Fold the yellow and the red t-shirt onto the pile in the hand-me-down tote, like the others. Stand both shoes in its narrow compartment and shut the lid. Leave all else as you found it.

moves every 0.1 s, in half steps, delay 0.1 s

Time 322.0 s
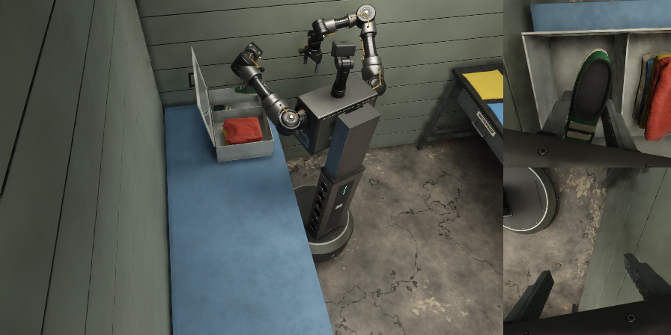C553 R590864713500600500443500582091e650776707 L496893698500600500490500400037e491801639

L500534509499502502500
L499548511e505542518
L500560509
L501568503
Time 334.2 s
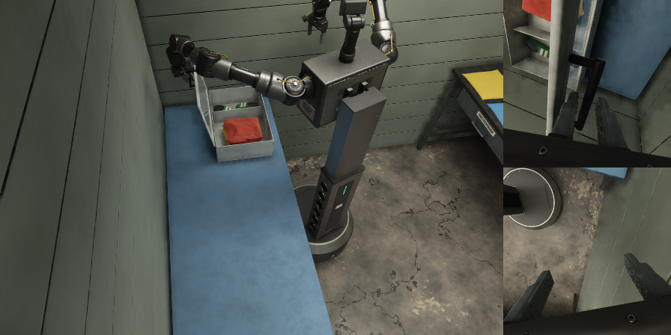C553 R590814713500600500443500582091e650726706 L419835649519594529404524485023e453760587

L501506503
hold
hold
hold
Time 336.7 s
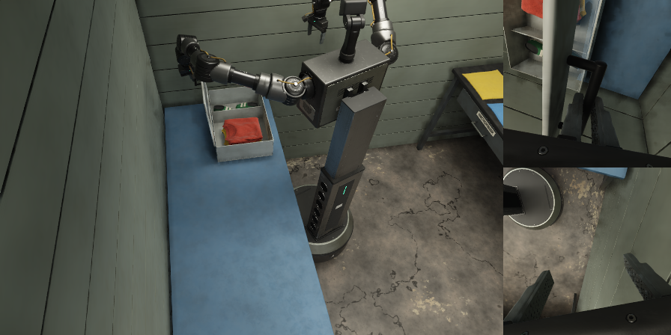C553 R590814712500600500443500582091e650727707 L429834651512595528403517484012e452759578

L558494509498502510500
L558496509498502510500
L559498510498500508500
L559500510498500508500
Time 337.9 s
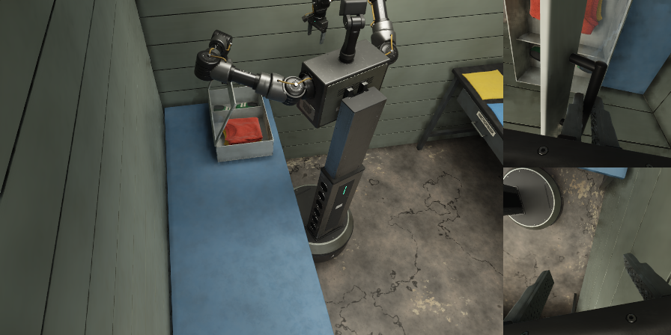C553 R590814713500600500443500582091e650727706 L463836656491596525401495484012e454756582

L553522509498502508500
L553524509497500507500
L551526508497500507500
L547526508497502507500
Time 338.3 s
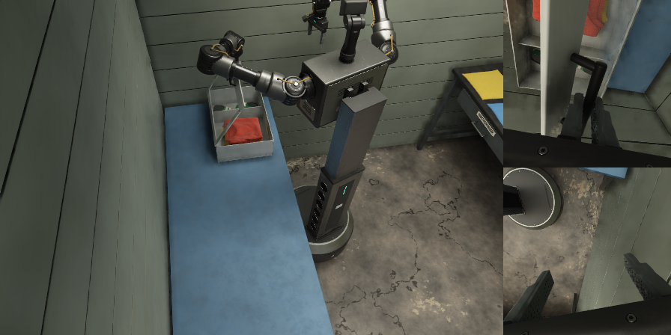C553 R590814712500600501443500582091e650726706 L473841658485596524402488484012e456755591

L541524508499502506500
L531520505498500504500
L518512504499500502500
L508506502
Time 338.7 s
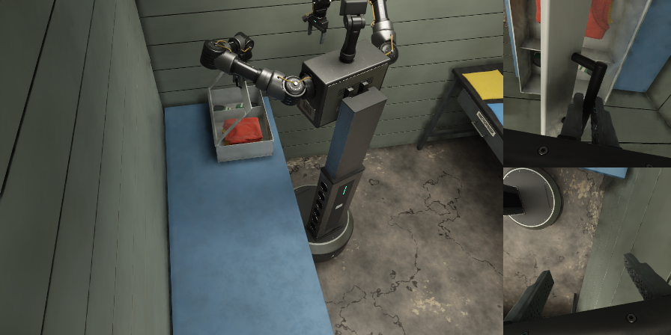C553 R590814713500600500443500582091e650726706 L480844659481595523403484484012e458756599

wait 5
L499502502
hold
hold
L505506503499500502500
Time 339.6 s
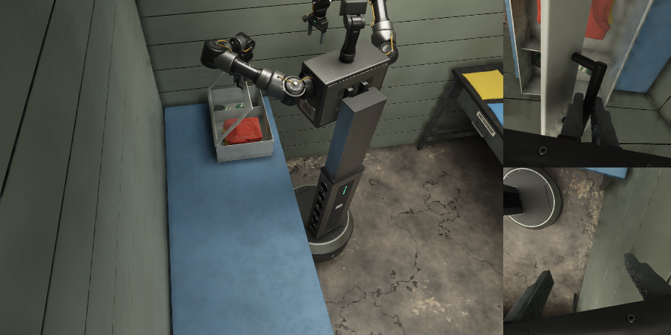C553 R590814712500600500443499582091e650726707 L480845659481595524403484484012e458756599

L511510505
L522518506498500504500
L530526507497502505500
L538534509497502507500e528506559
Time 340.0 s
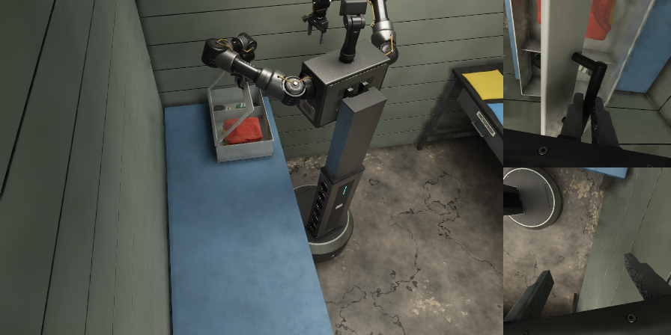C553 R590814712500600501443499582091e650726707 L483847660479595523403482484012e461757605

L540538510498500508500
L540540510498500510500
L538544509498500510500
L538546509496502509500e548514573
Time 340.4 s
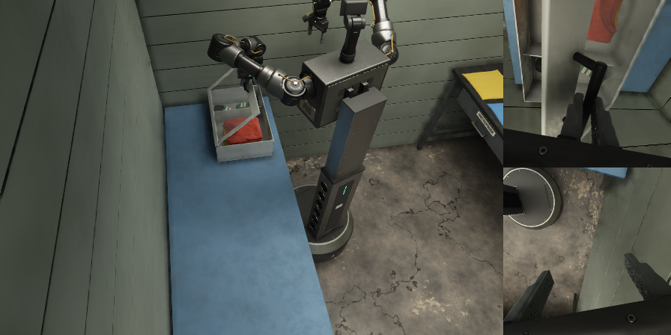C553 R590814712500600501443499582091e650727706 L491854661472593522404475485012e468760619

L535546510497500507500e555508572
L532546508498500508507e555516567
L530548507498502508500e550528558
L527548508498502510500
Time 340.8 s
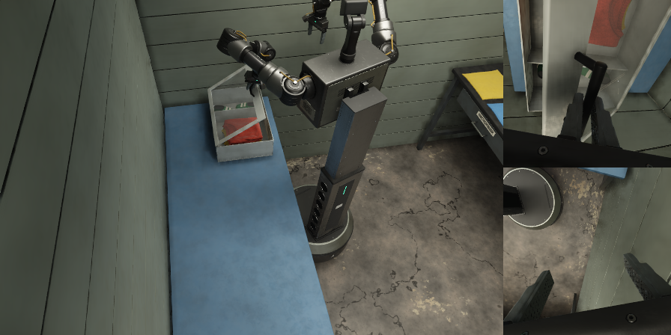C553 R590814712500600501443499582091e650726707 L499863662466592521406469485012e479763632

L527552508498500510500
L523552506498500510500e557536553
L523554506496500509500e562530551
L520554505498500510500e564534547
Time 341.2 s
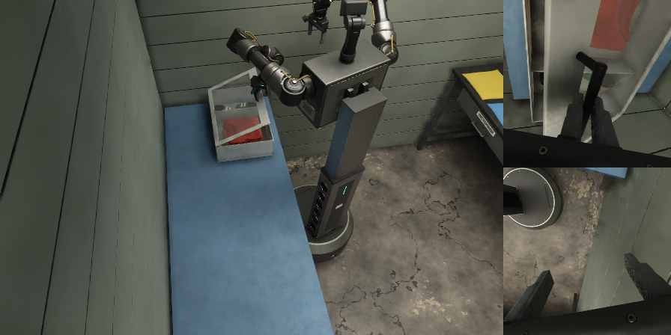C553 R590814712500600501443499582091e650726706 L505872663460589520409462485012e491770643

L517556506498500510500
L515554505498502510500
L514554504498500510500
L509552504498500508500
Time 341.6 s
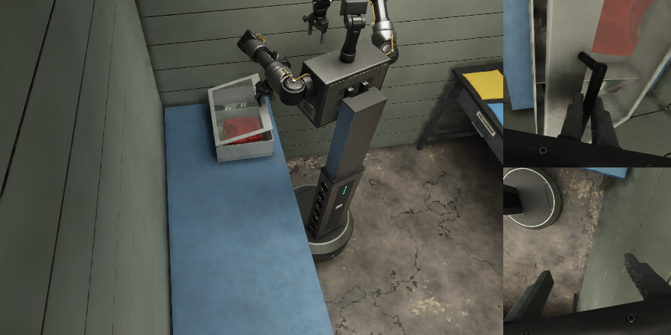C553 R590814712500600500443499582091e650726707 L510883664454587519412456486012e502780650

L507546503498500508500
L503534503
L499524502498500504500
hold
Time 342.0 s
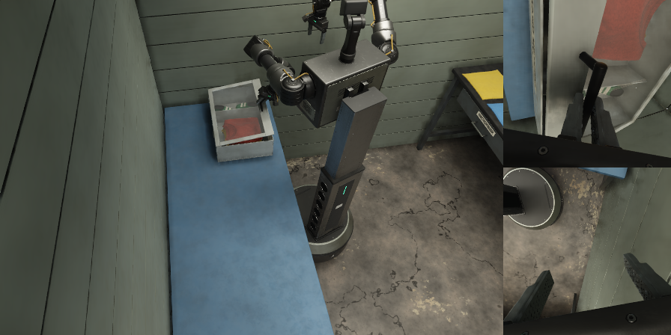C553 R590814713500600500443499582091e650726707 L512891664450584518414451486011e507788652

hold
hold
L493502501499500502500
L491504500
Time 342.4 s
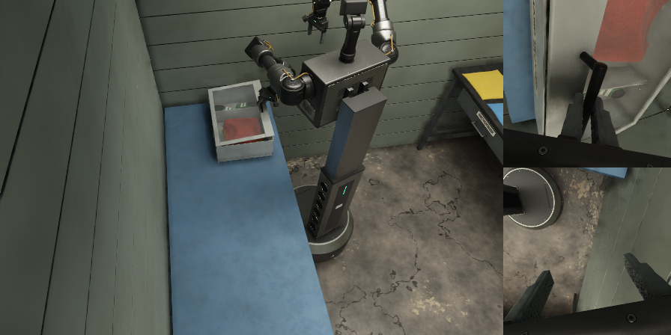C553 R590814713500600500443500582091e650726707 L512892664449584518414451486011e508788652

L491508500500502504500
L491510500
L491512500
L491510500498500504500
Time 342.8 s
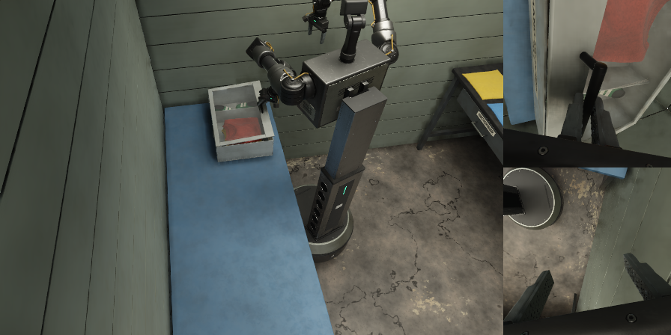C553 R591814713500600500443499582091e650726707 L512894664448583518415450487011e509790653

L491510500
L491510500
L491510500499500502500
L489510499
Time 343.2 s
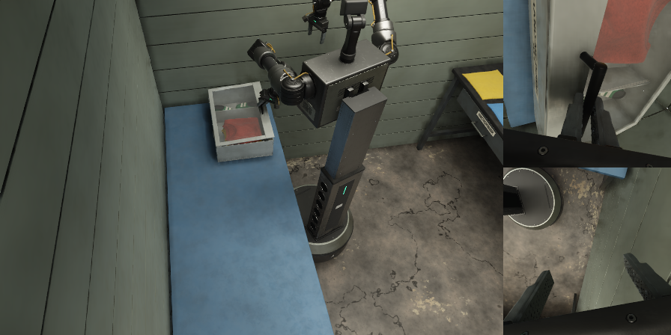C553 R590814713500600500443499582091e650726707 L513896664447583518415448487011e511792653

L489510499498500504500
L498500499500500500500
hold
hold
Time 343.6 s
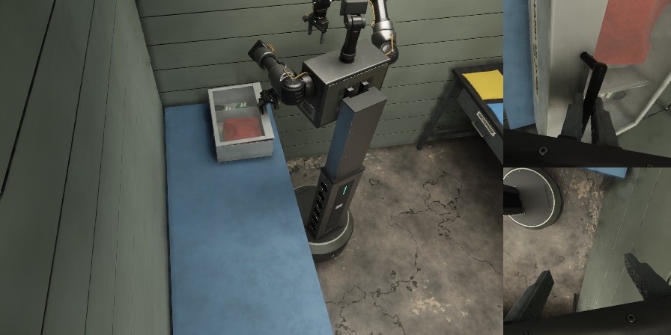C553 R590814713500600500443500582091e650726707 L513896664447583518415448487011e511793653

hold
hold
hold
hold
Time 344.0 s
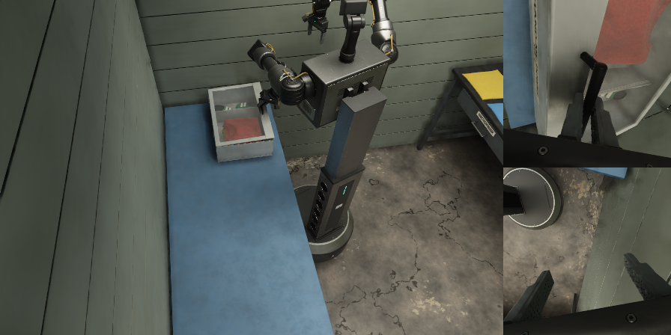C553 R590814713500600500443500582091e650726707 L513896664447583518415448487011e511793653

L496500500
L494502499
L492506498499500502500
L494508499
L494510499
L494508499499500502500
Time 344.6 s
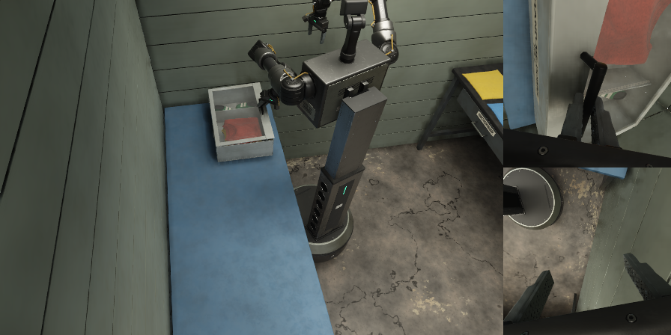C553 R591814713500600500443499582091e650726707 L513897664446582518416448487011e512794653

L494508499
L494508499
L494510499499500502500
L492510498
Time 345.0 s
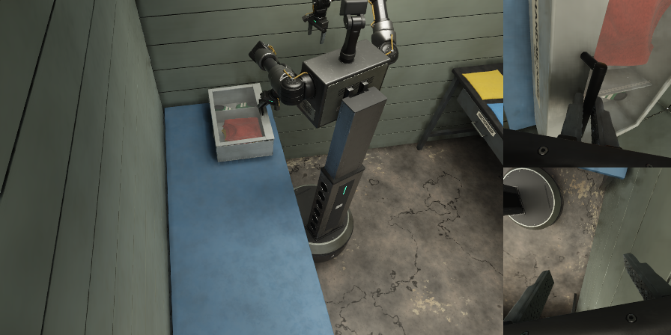C553 R590814713500600500443500582091e650726707 L513899664445582518416447487011e513796653

L492510498499500502500
L492508498
L492508498499500502500
L498500499500500500500
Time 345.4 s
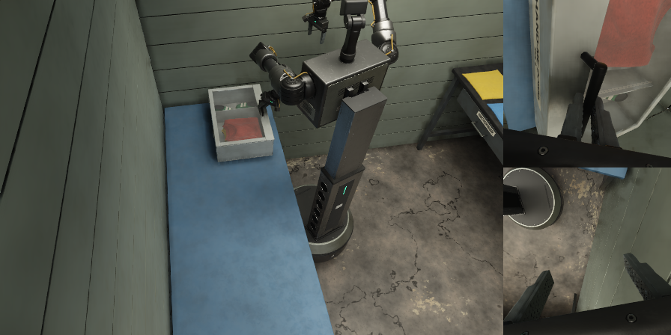C553 R590814713500600500443499582091e650726707 L513900664445581517417446487011e514797653

hold
hold
hold
hold
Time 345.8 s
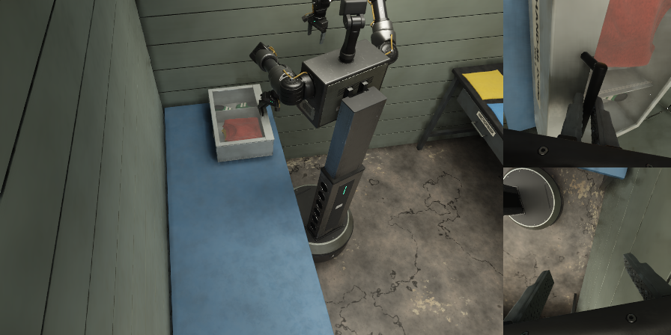C553 R590814713500600500443500582091e650726707 L513900664445581517417446487011e514797653

hold
L498500499500500500511
hold
hold
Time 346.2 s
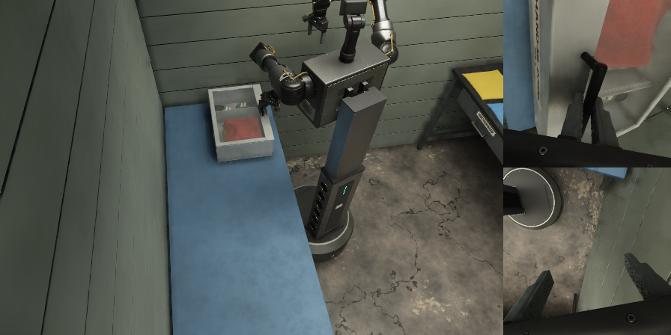C553 R590814713500600500443500582091e650726707 L513900664445581517417446487019e514797653

hold
hold
hold
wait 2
L505492498
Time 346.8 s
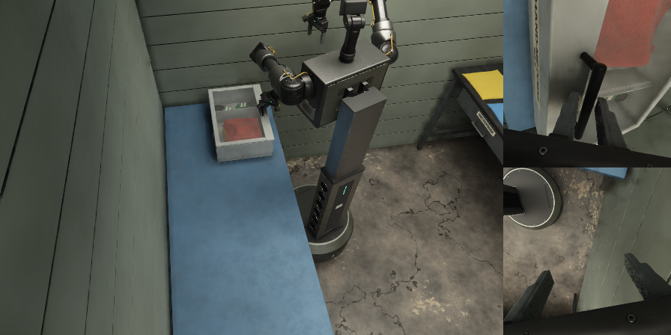C553 R590814713500600500443500582091e650726707 L513900664445581517417446487022e514797653

L512482497500500500504
L523466493e530464516
L534452489500500500526e541448521
L541438488e547438522
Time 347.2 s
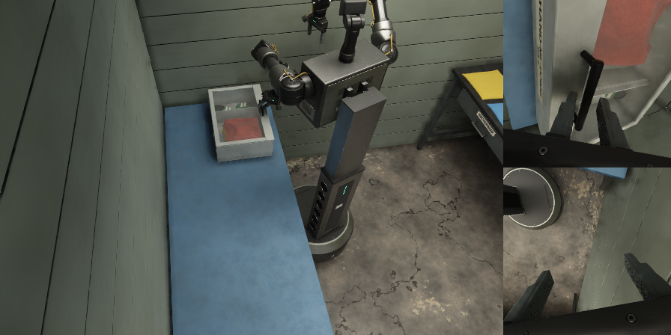C553 R590814713500600500443500582091e650726707 L517894663445581518417446487041e518791656

L543430487499500497522e549424518
L538428489498498495500e532420512
L529430489496496489506e500420500
L521438492494494480500
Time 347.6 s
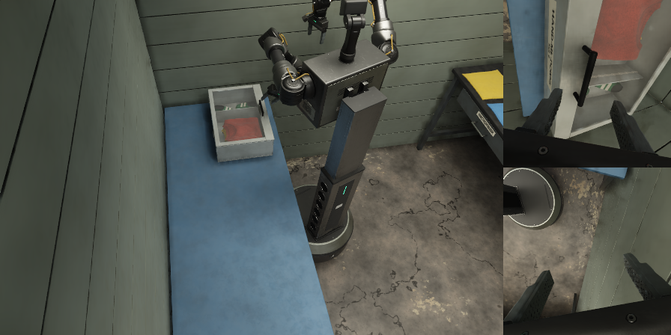C553 R590814713500600500443499582091e650726707 L525880661448583517415449486068e524776658

L519442493493494472505
L517440497493492468500
L518444495493492468506
L515444496493492468500
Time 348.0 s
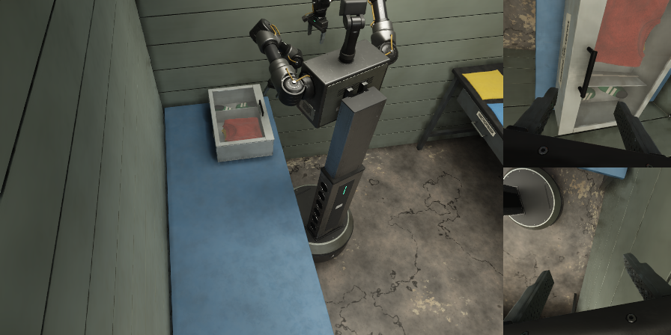C553 R590814713500600500443500582091e650727706 L528869660464593510407466484079e510762652

L515444496493492468505
L514444498491492467500
L514448498491492467504
L512454497493494468500
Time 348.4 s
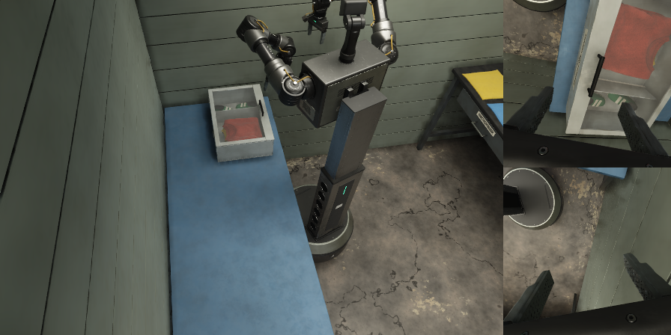C553 R590814713500600500443500582091e650727706 L531858659485599503403486481088e495754642

L510460498495494473500e444480454
L505472498496496480500e463482465
L504482500497496488500e477490478
L503492499499498493500
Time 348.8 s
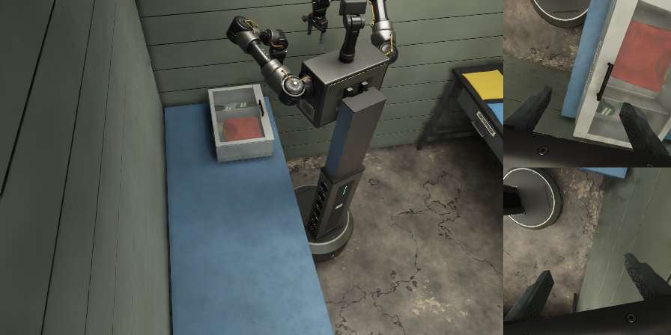C553 R590814712500600500443500582091e650727707 L532852659499600500403499478088e486750635

L502496501499500497503
hold
hold
hold
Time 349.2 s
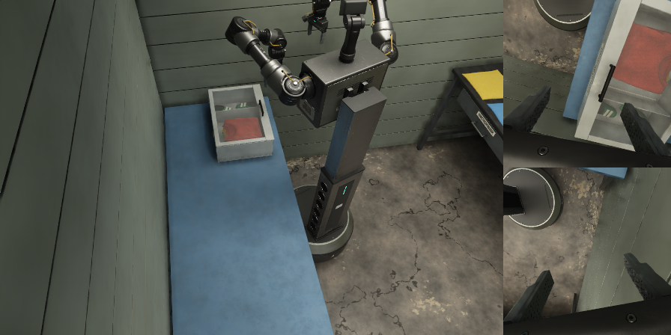C553 R590814713500600500443500582091e650726707 L533851659500600500403500478091e486751634

hold
hold
hold
hold
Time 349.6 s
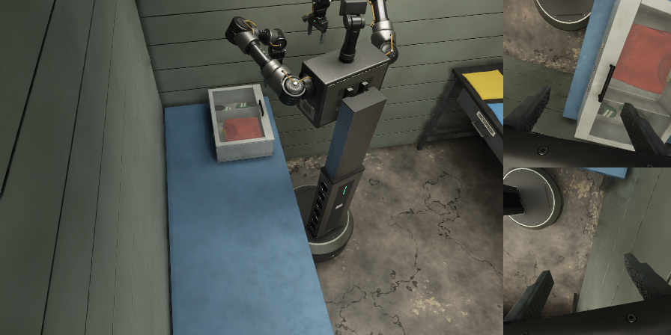C553 R590814713500600500443500582091e650726707 L533851659500600500403500478091e486751635

hold
hold
hold
hold
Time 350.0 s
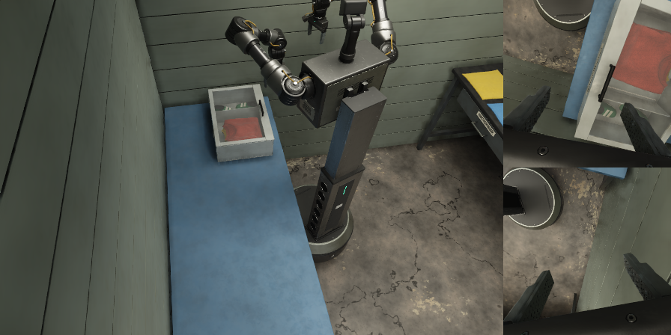C553 R590814713500600500443500582091e650726707 L533851659500600500403500478091e486751635

done
